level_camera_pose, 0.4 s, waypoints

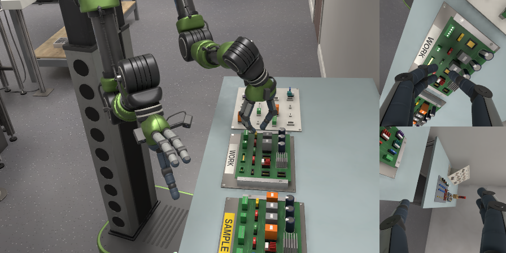R -68 529 636, 36 41 -84, 16 -91 -38, 126, tips 0 -75 146, 12 74 147, -12 74 147. L 146 674 1019, -9 99 -8, 94 11 31, 20, tips 0 19 146, 12 -17 147, -12 -17 147. Base. Camera 787, -4 54 84, 100 8 0
R483632409536541416516409462126t500500500i500500500m500500500 L537669505491599492594511531020t500500500i500500500m500500500 B500500500

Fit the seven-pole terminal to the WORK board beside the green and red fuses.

L554677542492600500599508489020
